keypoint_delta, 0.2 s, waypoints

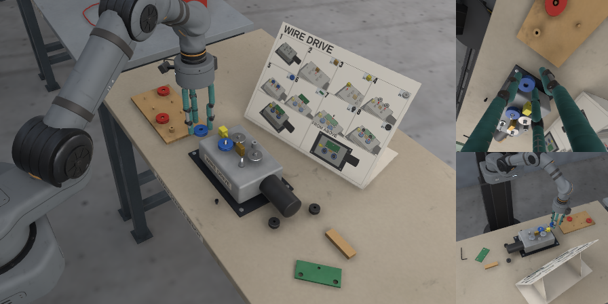R -66 802 926, 4 99 -10, -34 10 93, 46. Base. Camera 877, 1 70 71, 100 -2 0

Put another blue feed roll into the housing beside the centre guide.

R500461501501501510499499490 B500500500
